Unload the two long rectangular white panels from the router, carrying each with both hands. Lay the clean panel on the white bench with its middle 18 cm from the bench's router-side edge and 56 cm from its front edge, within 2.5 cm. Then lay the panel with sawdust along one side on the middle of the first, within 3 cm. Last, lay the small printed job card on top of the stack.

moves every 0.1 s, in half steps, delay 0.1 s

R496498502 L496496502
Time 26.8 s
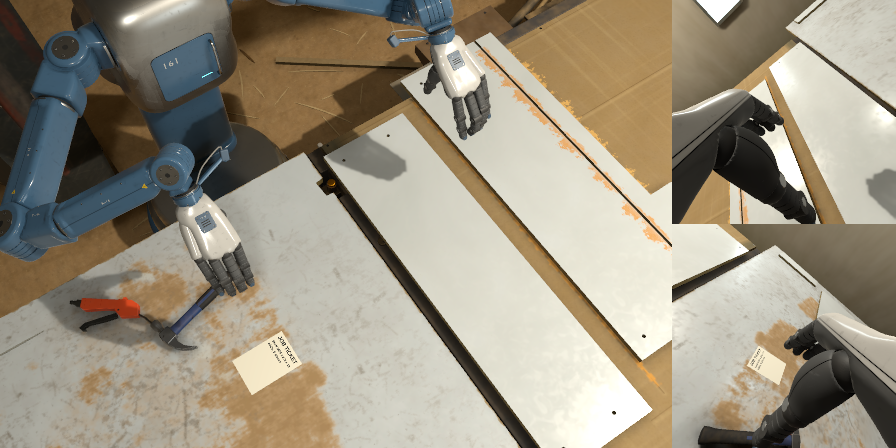C563 R424873421499600500553501415136t521485675i530648677m506649678r482650673l460647646e303853431 L557866517500600499447500585136t521515675i530352677m506351678r482350673l460353646e537882624

Lt510495502i500495498m500499500
Lt552463501i502479490m500487498r500495499l500499499
Lt581420481i505460476m500467494r498483494l496494496
Lt570385452i507452466m500451483r495459479l491486490
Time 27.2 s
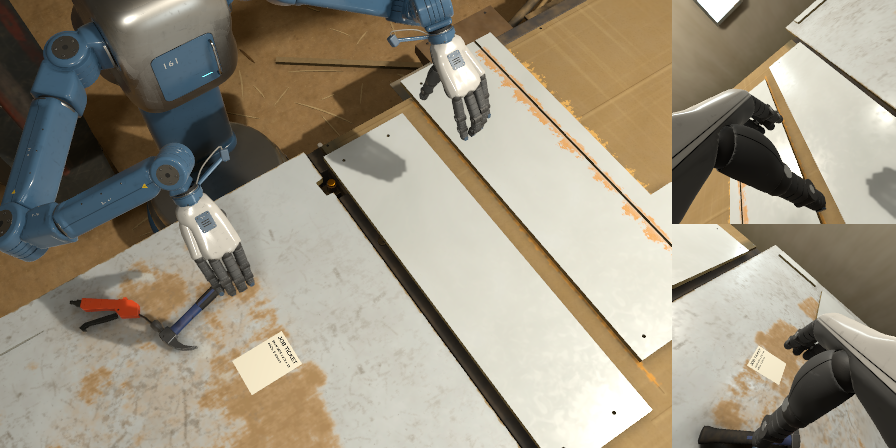C563 R424873421499600500553501415136t521485675i530648677m506649678r482650673l460647646e304853431 L557866517500600499447500585132t557495678i531341673m506343677r482347672l460354646e537882624

Lt513379434i506466473m501450471r494455471l485474478
Lt474414449m501475482r496473481l487477479
Li501495494m500486487r498486487l492486486
Lt484488495i500498497m500492492r499493493l496494493
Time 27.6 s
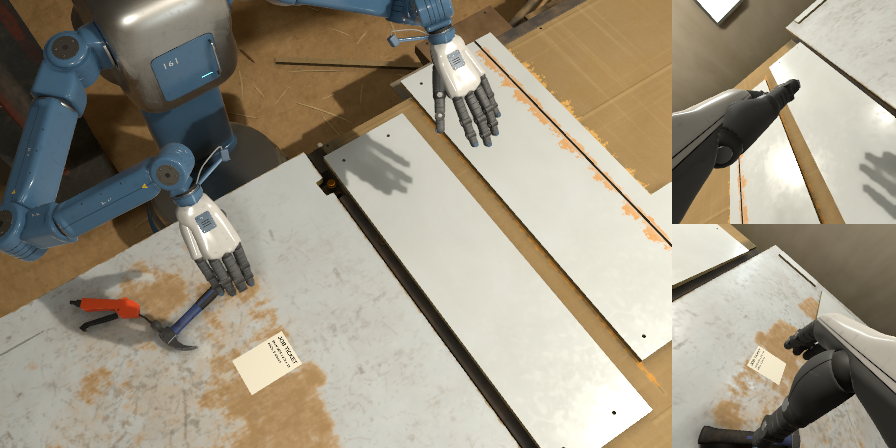C563 R424873421499600500553501415136t521485675i530648677m506649678r482650673l460647646e304853431 L557866517500600499447500585039t585356607i537303646m506289651r476301645l446331628e537882624

Lt494496498m500493493r499494494l498496495
Rt510505502i500505498m500501500 Lt497499500i501494494l499500499
Rt552537501i502521490m500513498r500506498l500501499 Lt497499499l500500499
Rt581580481i505540476m500532493r498517494l496506496 Lt501500500l499496494
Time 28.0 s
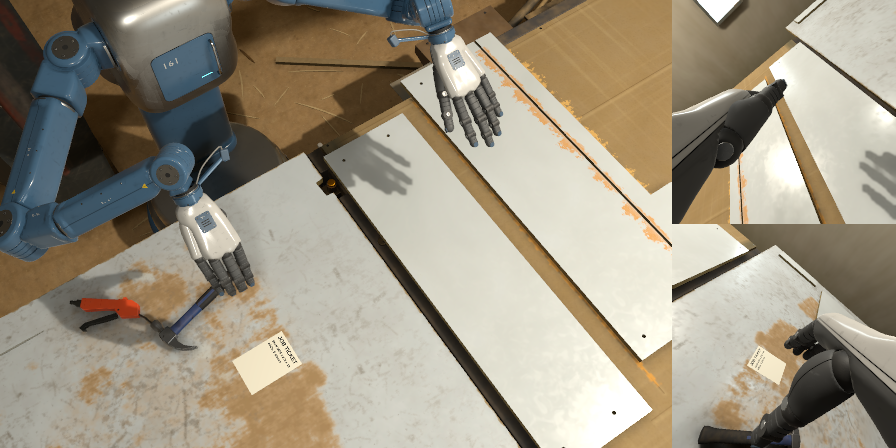C563 R424873421499600500553501415136t528487676i530650676m506650678r482650673l460647646e304853431 L557866517500600499447500585039t579353606i537302645m506282645r475295639l444331628e537882624

Rt570615452i507548466m500548483r495541479l491514490 Lt500500499i500496495
Rt513621434i506534473m501550472r494541477l485526478 Li500496495
Rt474586448m501534475r495533475l487523479
Rt475539476i501506493r497516484l492514486
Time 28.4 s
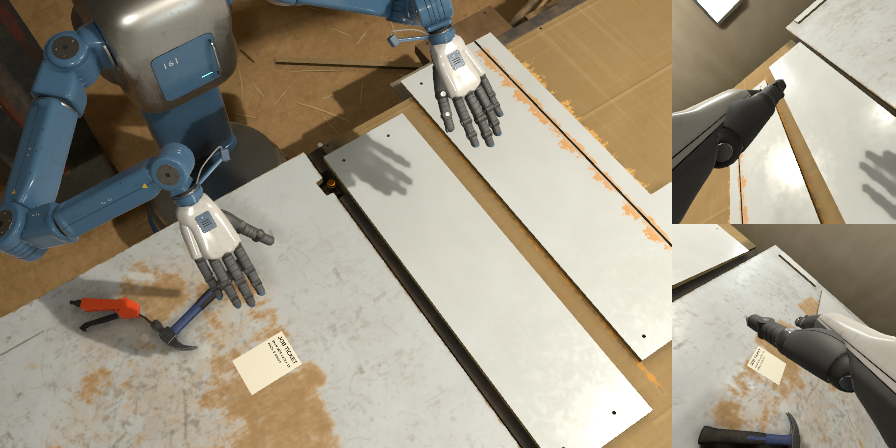C563 R424873421499600500553501415058t606622619i537697646m506708655r477694651l450663634e304853431 L557866517500600499447500585041t578353605i537299642m506282645r475295639l444329626e537882624

Rt484512494m500506494r499508491l496506493 Li501496495
Rt492504500l498504495
R498494501t493504499i500502498l499500499 L498492501
R497480499t497502499l500500499e504484500 L498480501i500497496e499484494
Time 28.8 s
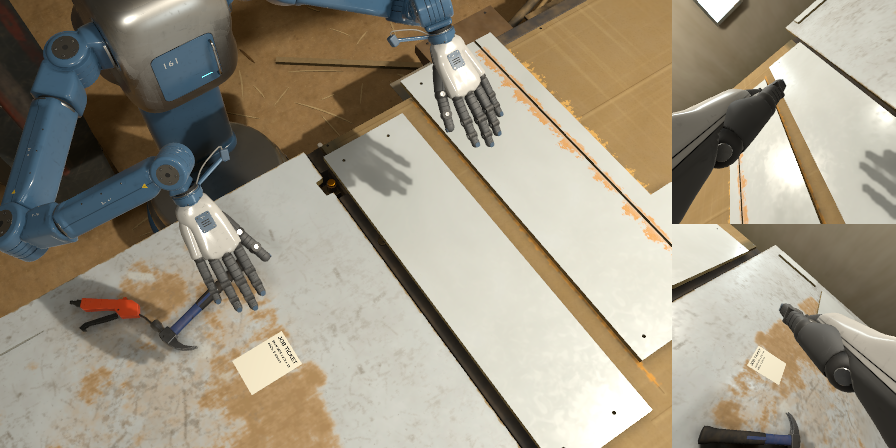C563 R424873421499600500553501415040t581646607i537697645m506718645r475706638l444670626e304853431 L557866517500600499447500585042t578353605i538297639m506282645r475295639l444329626e537882624

R497462499i500501498l499505494e503466501 L496462500i500497496e499466494
R496446502l499507492e502452499 L496446502e499452494
R495442504e506450499 L495440503i500497496e502448490
R496442502i501506493e506452499 L496442502i500497496e502450490
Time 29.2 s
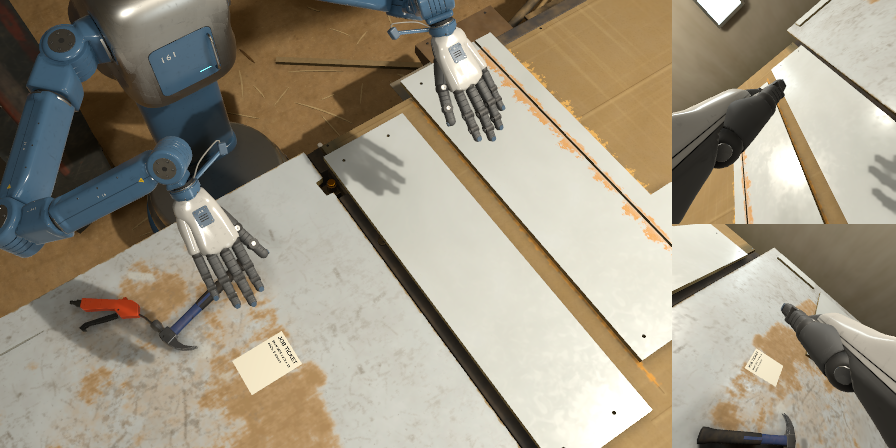C563 R424865421499600500553501415038t579647606i537695648m506718645r475706638l444672624e304847431 L557858517500600499447500585042t578353605i538296638m506282645r475295639l444329626e537875623

R497448499i501509490l500499500e504454500 L497448499e500454491
R497454499t502500499e503456501 L497452499i501497496e499456494
R498460501e500460500 L496458502e499458498
R496474502t499500500i500500499l499505494e500472500 L496472502e498472501
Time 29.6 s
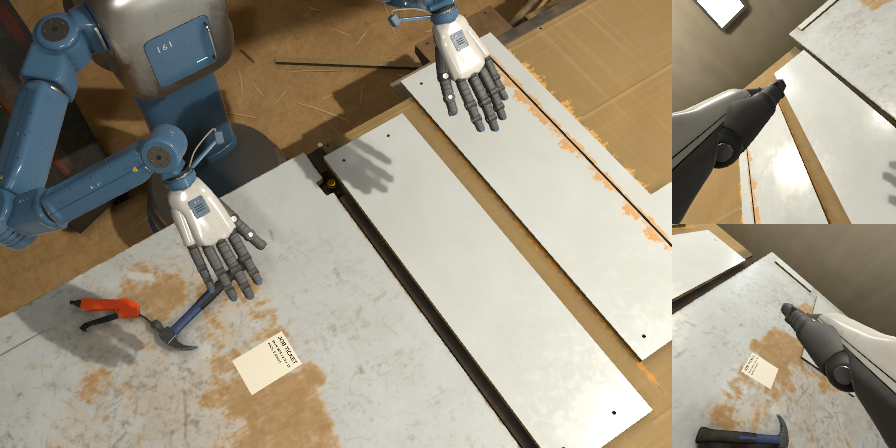C563 R424854421499600500553501415041t581647605i537701641m506718645r475706638l445669628e304835431 L557847517500600500447500585043t578353605i538295636m506282645r475295639l444329626e537863623

Ri500500499 Li500498497
Rt499500500i500500499
Ri501506493
Ri501506492l500499500
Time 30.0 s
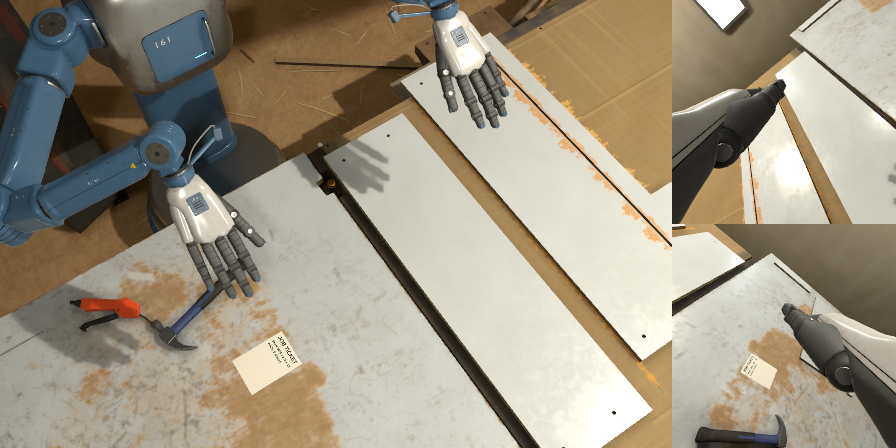C563 R424853421499600500553501415039t579647605i537698645m506718645r475706638l444672624e303833431 L557846517500600499447500585043t578353605i538295637m506282645r475295639l444329626e537862624

hold
R497494499497498499500i500500499l500499500 L494496501
R505484478488492494500l499505493 L482500486500508500500e503492496
R512474455478482491500i501505494 L472506469500516500500e506482495
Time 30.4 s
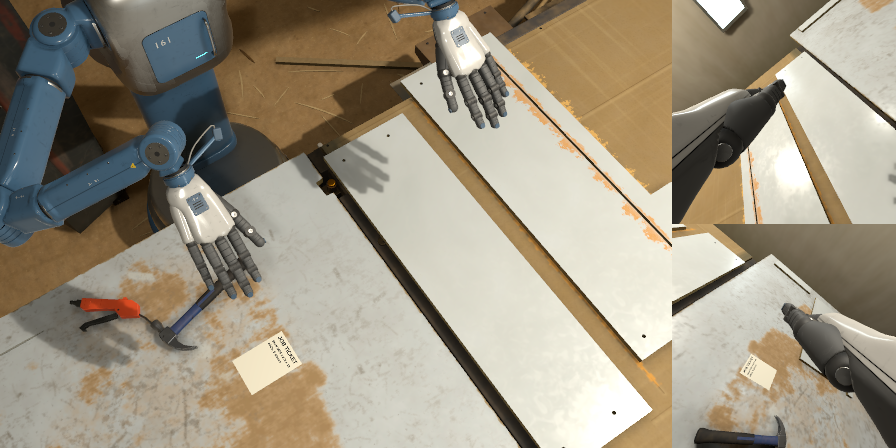C563 R425852419500600497555498417039t579647605i537697646m506718645r475706638l445668629e303833431 L556847516500600499449500586043t578353605i538295637m506282645r475295639l444329626e537861624

R514470440471478490500 L465510459499522498500e504492485
R514470440468478489500 L461510456497522499500
R514470442469478486500 L461512456498522501500
R514468442469478486500i500500499 L462510458498520501500
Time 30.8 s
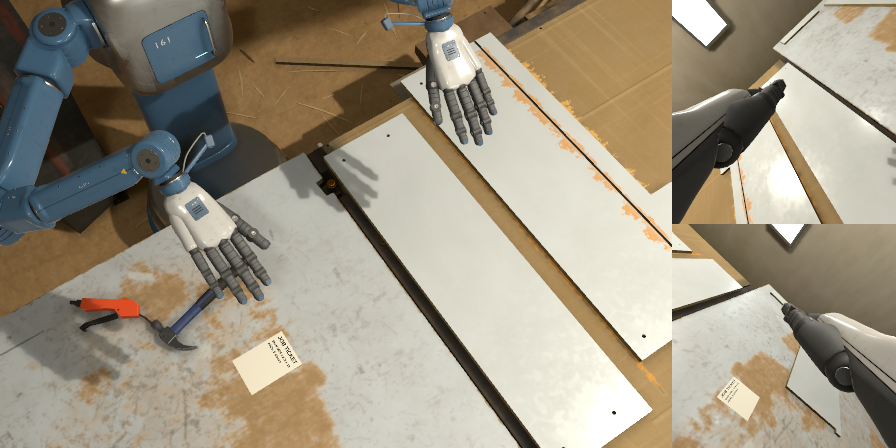C563 R429846406509597478567478429041t579647605i538701641m506718645r475706638l444671626e298833432 L549849507500600499462501593043t578353605i538296637m506282645r475295639l444329626e537861619

R510468442469478486500 L465510459498520501500
R507466446467478487500i500500499 L463510460498520501500
R504466447466480490500i500505493 L463510460498520501500
R505464451464482495500 L462510458497520499500
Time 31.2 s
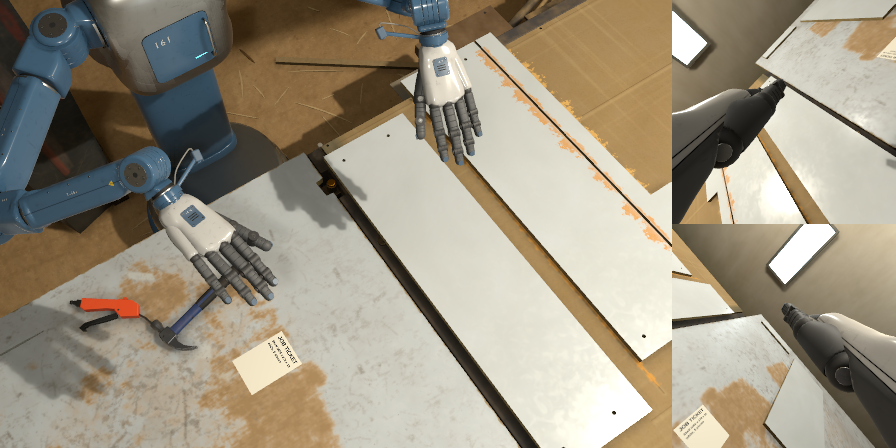C563 R432839394520589460575460447039t579647605i537697645m506718645r475706638l444671626e291835434 L542852498500600499476501597043t578353605i538295637m506282645r475295639l444329626e536863612

R504464454463484498500 L465510459497522499500
R501464455462486498500 L465512459496522502500
R497464457462486498500e478500506 L465512459498520501500
R496462460462486498500 L463510460498520501500
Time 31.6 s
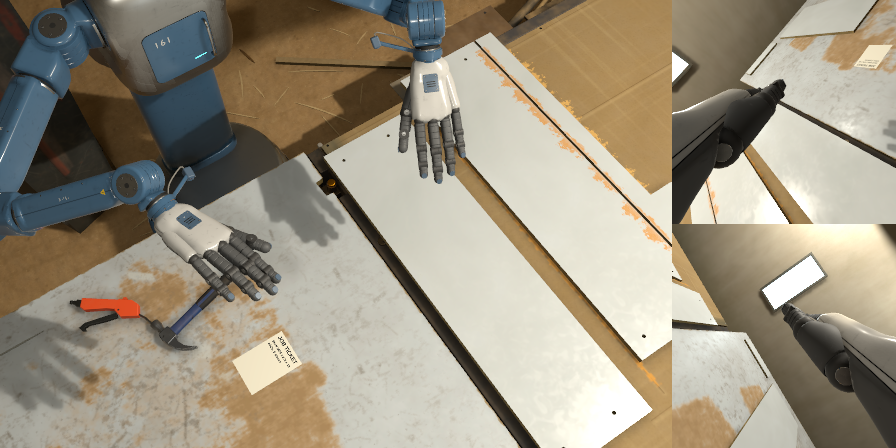C563 R433832385525578443579450465040t579647605i537700643m506718645r475706638l444671626e289835434 L536854491499600498490502599043t578353605i538295637m506282645r475295639l444329626e535865606

R494460461463486498500 L465508459498520501500
R494464463463484498500 L465510459498520501500
R495466467462484500500 L465512459498520501500
R494466469461486501500 L463512460497520499500
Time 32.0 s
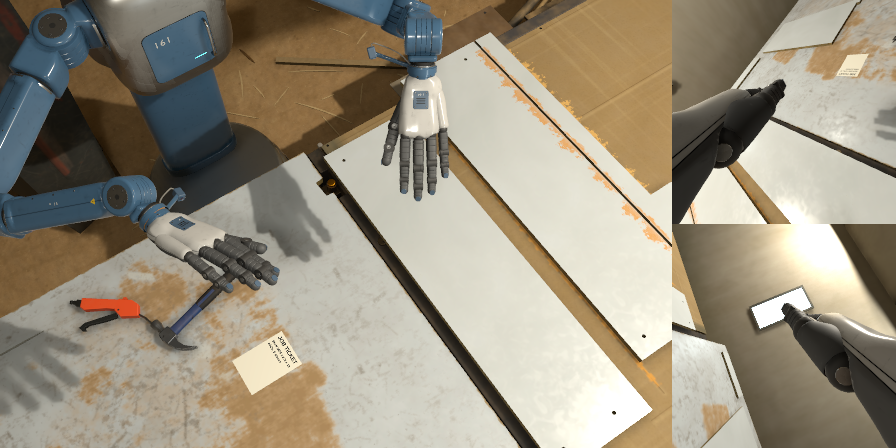C563 R433824376532562428581443487040t579647605i537700643m506718645r475706638l444671626e284834436 L530857482499600498504502600043t578353605i538295637m506282645r475295639l444329626e534867598

R494466474461490503500 L465510459497520499500
R493466477461490503500 L466510461498520501500
R492466479462492505500 L465510459498522501500
R491466480462492505500 L466510461498520501500
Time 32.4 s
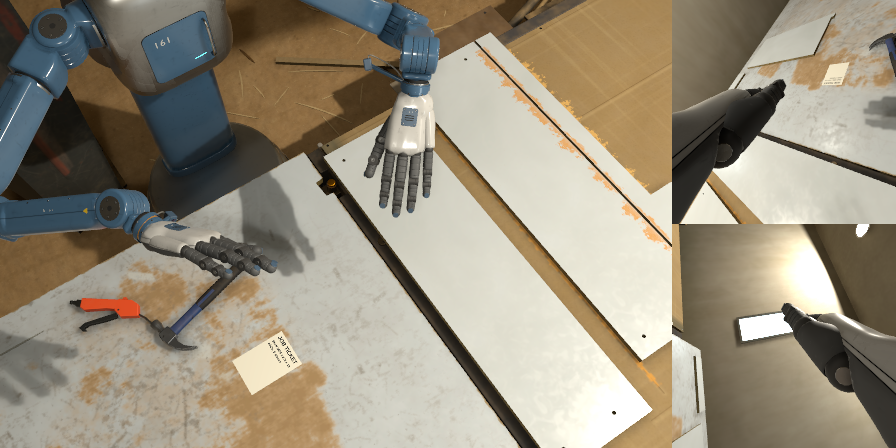C563 R433816369537539416583446512040t579647605i537700643m506718645r475706638l444671626e279835437 L522860472499600498521502598043t578353605i538296637m506282645r475295639l444329626e531868588

R492468484462492505500 L465510459496520502500
R492470484462492505500 L466512461496520502500
R491470486461492507500 L466514461497520499500
R491470486461492507500 L469516464497520499500
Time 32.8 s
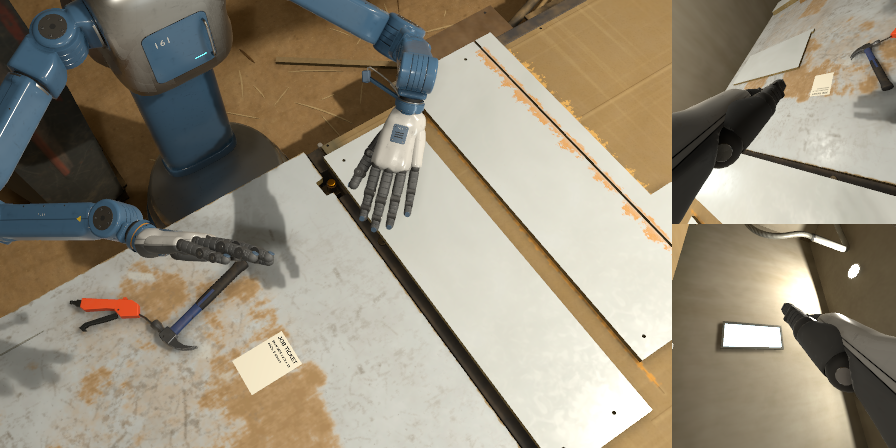C563 R432810365541520411584453528040t579647605i537700643m506718645r475706638l444671626e277836438 L516862464498600497533504594043t578353605i538295637m506282645r475295639l444329626e529869581

R491472491462492505500 L470518465498520501500
R493478495462492505500 L473520466498520501500
R492478497461492507500 L474524468498520501500
R493482499462494509500 L475526470498518501500
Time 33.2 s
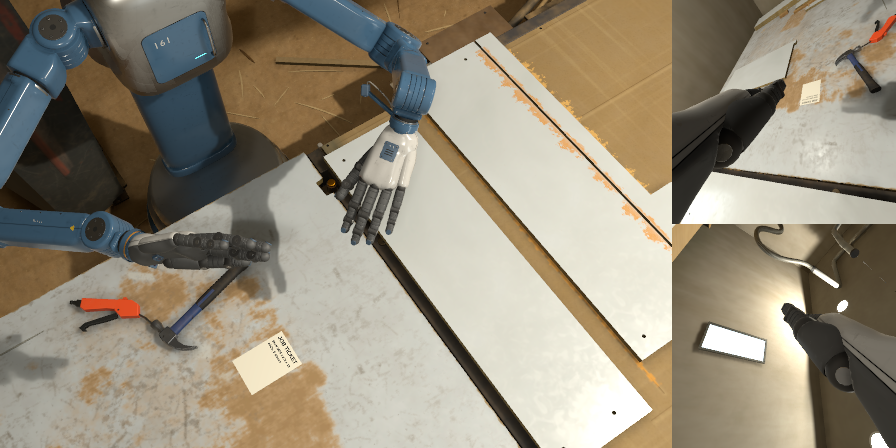C563 R430803363546495412583469546040t579647605i537700643m506718645r475706638l444671626e275838439 L509867456497600497549504587043t578353605i538295637m506282645r475295639l444329626e525870572

R493482499464494508500 L476528474498514501500
R495482503463494506500 L476528474497508499500
R493484503461494507500 L477532475497506499500
R492488506462494509500 L480534476500504500500
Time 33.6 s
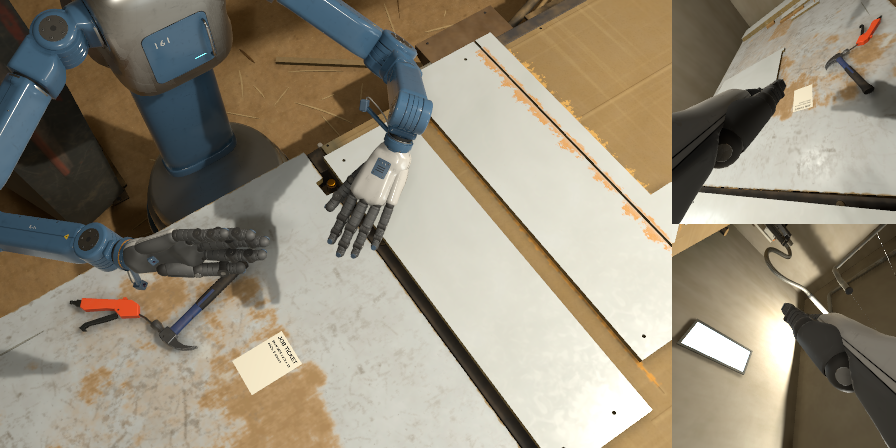C563 R429799363551475418582487555040t579647605i537700643m506718645r475706638l444671626e274841440 L504874450497600496555505583043t578353605i538295637m506282645r475295639l444329626e521873567

R493490508462494509500 L481538478500506500500
R493490508461494507500 L482538480
R494496510463494506500 L482540482498506501500
R494496510463494506500 L485540483498506501500
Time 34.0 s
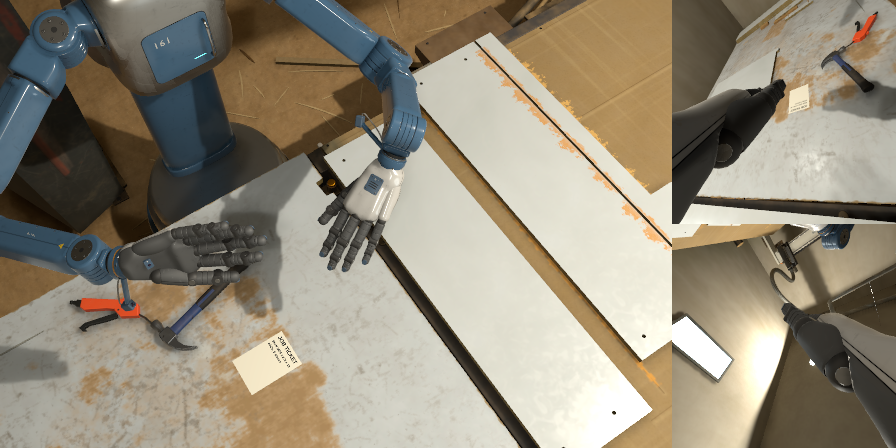C563 R428797365556459428580506560040t579647605i537700643m506718645r475706638l444671626e274843441 L501881445497600497558504582043t578353605i538295637m506282645r475295639l444329626e519875565

R493500512462494509500 L486542485497506499500
R493502512462492509500 L486544485497504499500
R491504513464492508500 L483546484498504501500
R492508515464490508500 L483544484500506500500
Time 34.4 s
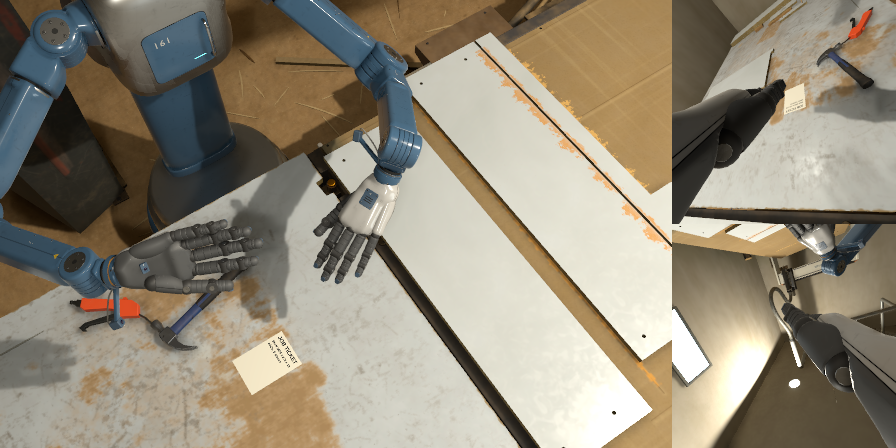C563 R427797368563446444576526560040t579647605i537700643m506718645r475706638l444671626e274847442 L498890441497600496561505579043t578353605i538295637m506282645r475295639l444329626e516878564

R493512517464490508500 L485542483500506500500
R493514517462490509500 L488542484497506499500
R491514518462492509500 L486544485498506501500
R490518520464492508500 L484546485
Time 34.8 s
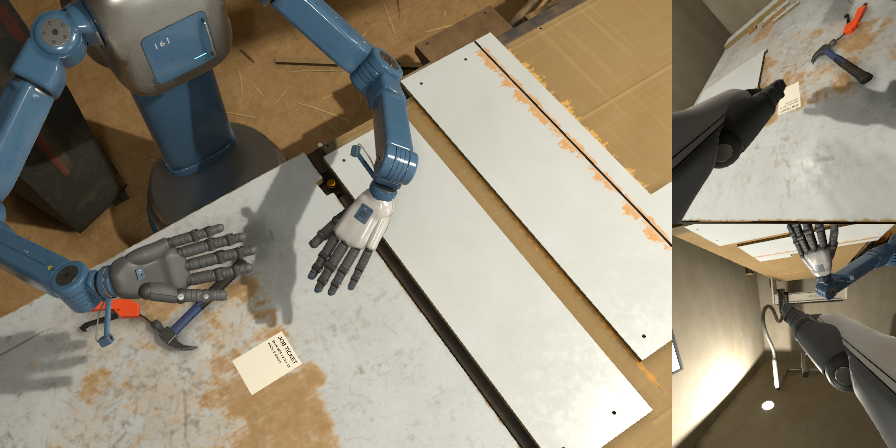C563 R425800371570438465569546556040t579647605i537700643m506718645r475706638l444671626e275850442 L495899437497600496564505576043t578353605i538295637m506282645r475295639l444329626e513881561

R489524519464490508500 L484544485498504501500
R486526518464490508500 L486544485497506499500
R484526519464488508500 L485542483497506499500
R483530519464486508500 L485542483499506498500
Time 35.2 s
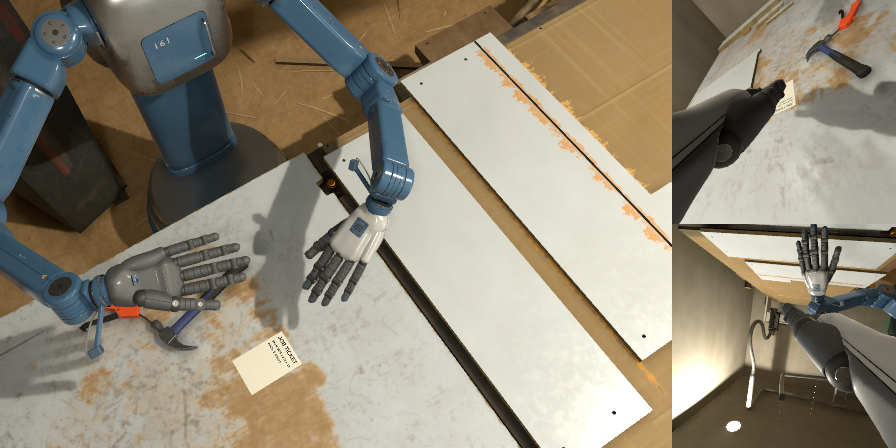C563 R422806376576436489561565545040t579647605i537700643m506718645r475706638l444671626e274851442 L491910433496600496568505574043t578353605i538295637m506282645r475295639l444329626e508885558

R483534519467484509500 L486544485500506500500
R481536520467482509500 L486544485500506500500
R478538519467482509500 L486544485498504501500
R476542520467482509500 L486542485497504499500
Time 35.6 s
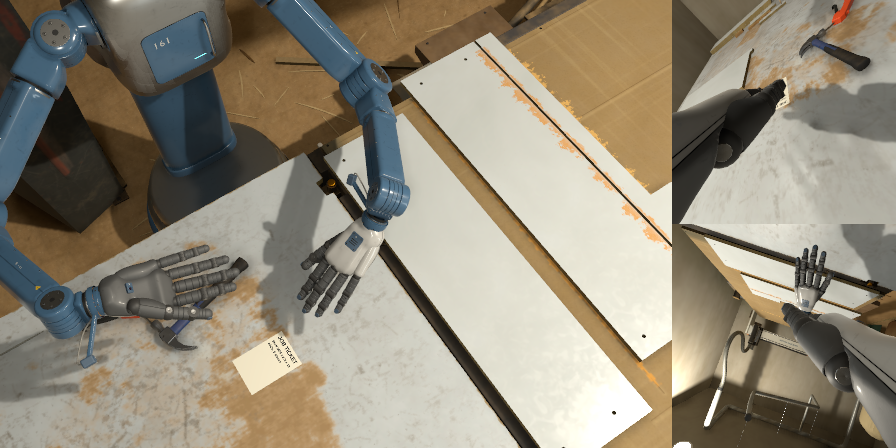C563 R418814381580442513551579535040t579647605i537700643m506718645r475706638l444671626e275851442 L488919429496600497571505571043t578353605i538295637m506282645r475295639l444329626e504887555

R476544520467482509500 L486544485497504499500
R476544520467482509500 L485542483497506499500
R476546520467480509500 L486544485498506501500
R478542519469482508500 L486540485500506500500
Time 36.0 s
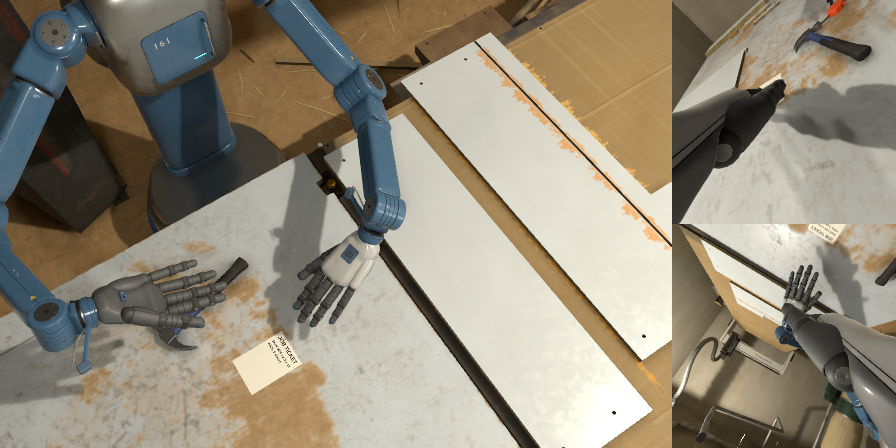C563 R412825386580453536542588521040t579647605i537700643m506718645r475706638l444671626e276850441 L485929425496600496573506568043t578353605i538295637m506282645r475295639l444329626e500888552

R486526513478488506500 L492526493
L496506497
hold
hold
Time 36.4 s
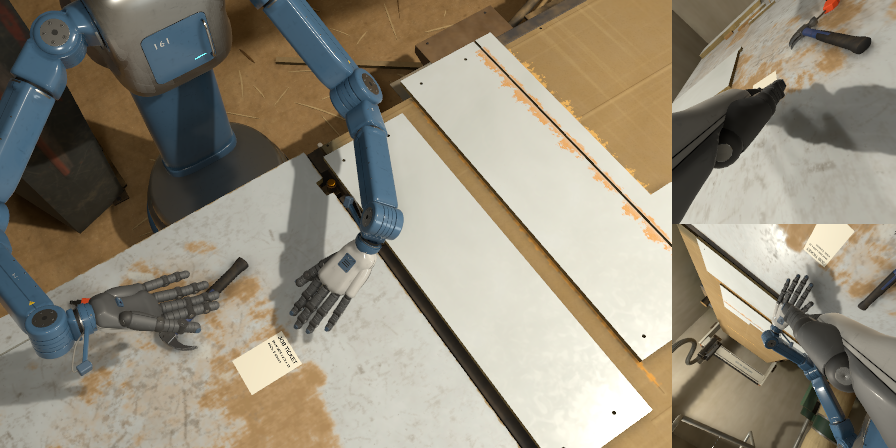C563 R410829387579459545539591515040t579647605i537700643m506718645r475706638l444671626e277850441 L484933423496600497574505567043t578353605i538295637m506282645r475295639l444329626e499889550

hold
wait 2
R501494506 L500494504
hold
hold
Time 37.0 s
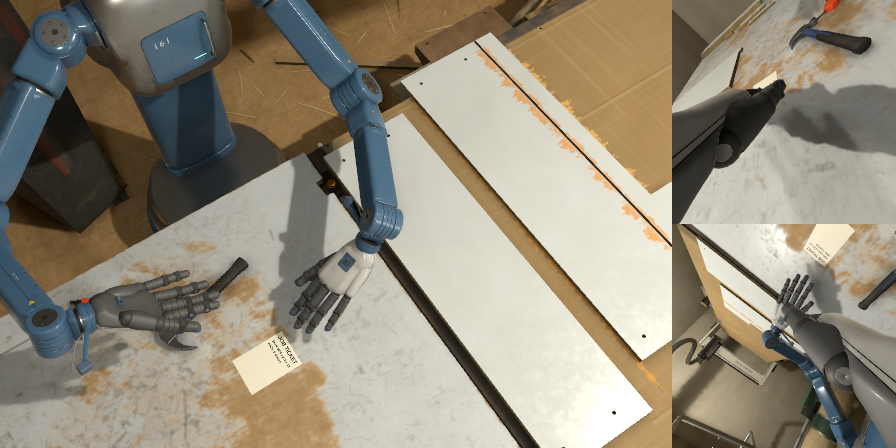C563 R410829388579459545539591515040t579647605i537700643m506718645r475706638l444671626e277850441 L484932424496600497574505567043t578353605i538295637m506282645r475295639l444329626e499889551

hold
hold
L479510479
L456520454
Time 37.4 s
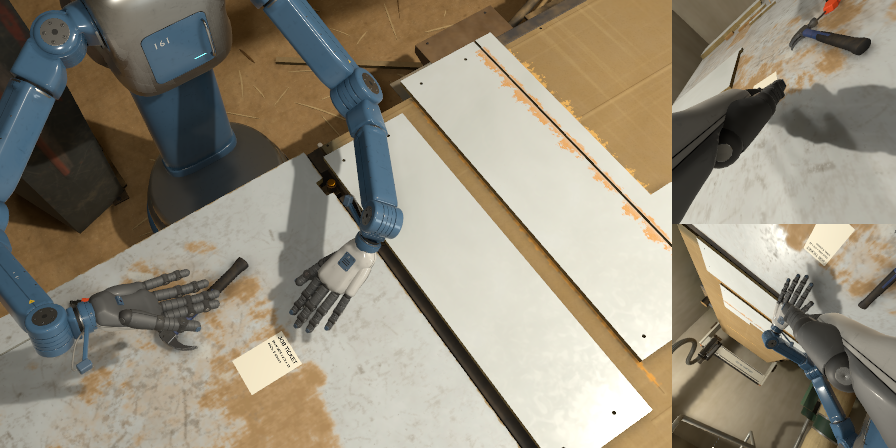C563 R411828388579459545539591515040t579647605i537700643m506718645r475706638l444671626e277850441 L483933422496600496574505567043t578353605i538295637m506282645r475295639l444329626e498889550

L438528441
L441528442
L447528450497500499500
L451526457
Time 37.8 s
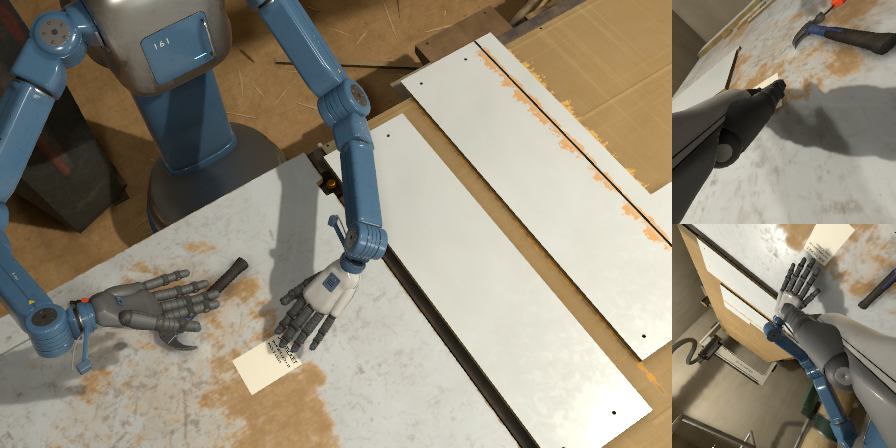C563 R410829388579458545539591515040t579647605i537700643m506718645r475706638l444671626e277850441 L473938411496600498574505567043t578353605i538295637m506282645r475295639l444329626e490887541

L456528468
L462526476
L479516488
L490504498
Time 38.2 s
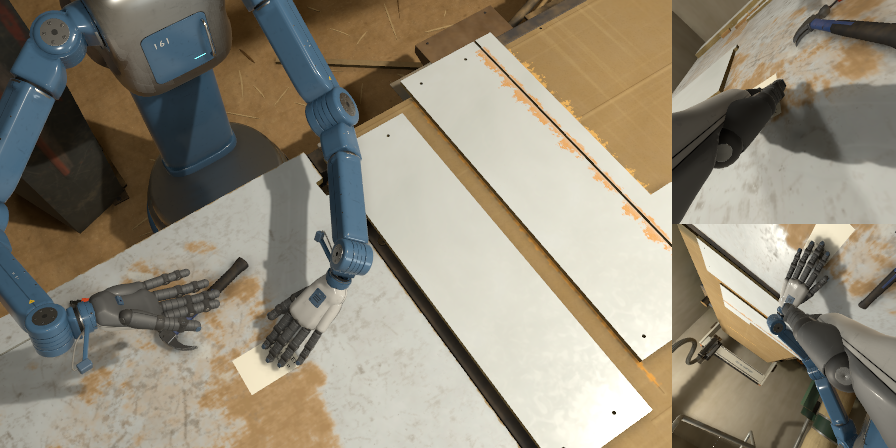C563 R410828388579459545539591515040t579647605i537700643m506718645r475706638l444671626e277850441 L465944405496600497574505567043t578353605i538295637m506282645r475295639l444329626e482886534

hold
hold
hold
hold
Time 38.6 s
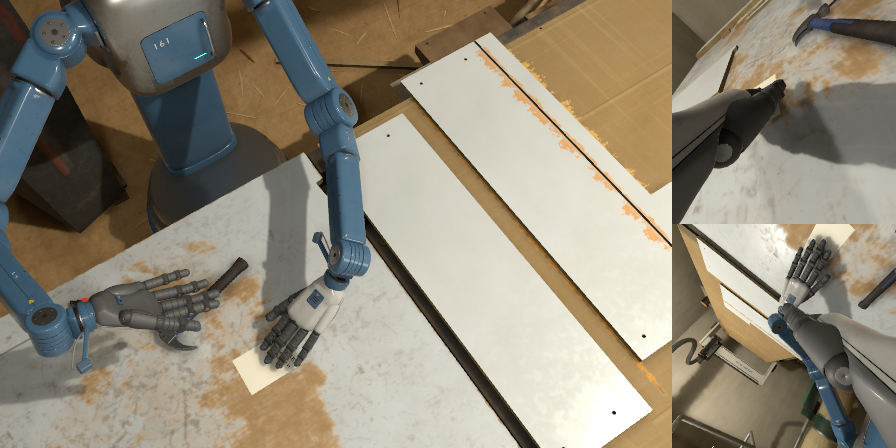C563 R410829388579459545539591515040t579647605i537700643m506718645r475706638l444671626e277850441 L464945404496600496574505567043t578353605i538295637m506282645r475295639l444329626e482887533

hold
L499502503
L501506502
L502510504
L502510504
L500512504
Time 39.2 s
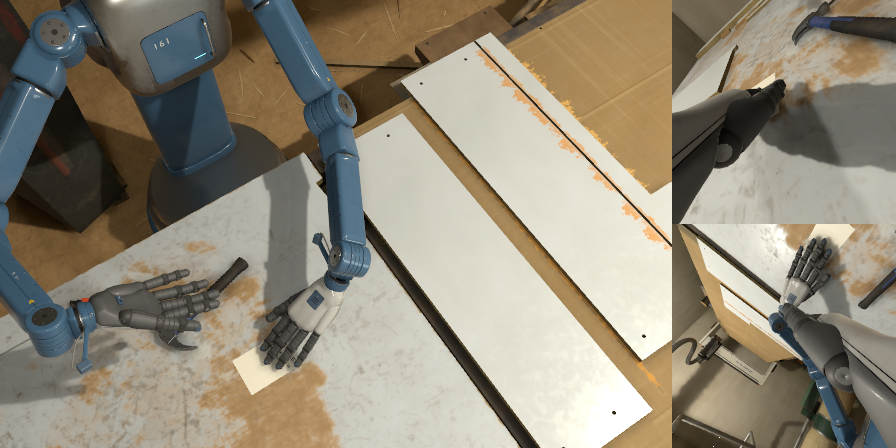C563 R410829388579459545539591515040t579647605i537700643m506718645r475706638l444671626e277850441 L464946404496600496574506567043t578353605i538295637m506282644r475295639l444329626e481887533

L500512504m500502502
L500494504m499503503
Lm499504505
hold
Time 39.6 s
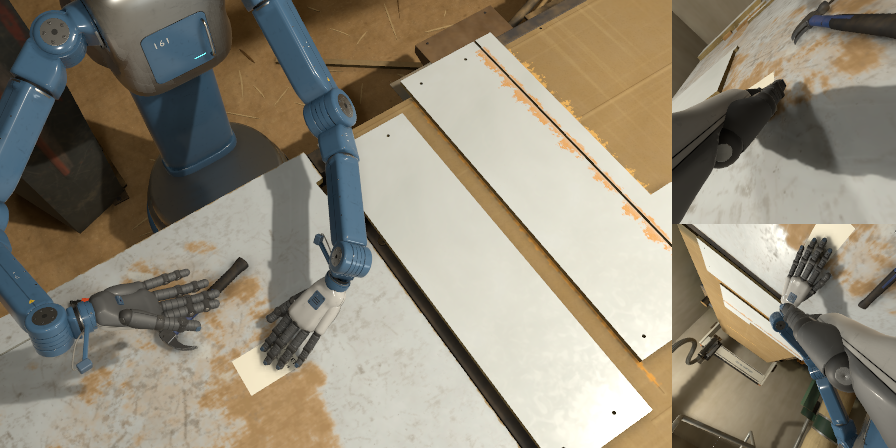C563 R410828388579459545539591515040t579647605i537700643m506718645r475706638l444671626e277850441 L464947404495600495574507567044t578353605i538295637m506280642r475295639l444329626e481888534

Lm500502503
hold
hold
L506500517m501503503
L521502548502504499500
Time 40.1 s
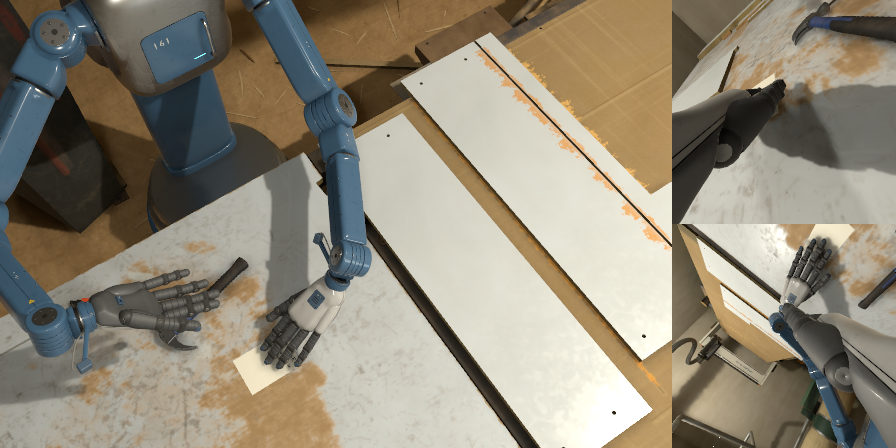C563 R410829388579459545539591515040t579647605i537700643m506718645r475706638l444671626e277850441 L464946405495600495574506567043t578353605i538295637m506282644r475295638l444329626e482888534

L534502577502506499500
L542502588502506499500m501503504
R503496505 L542502588504506498500
L540502585504506498500
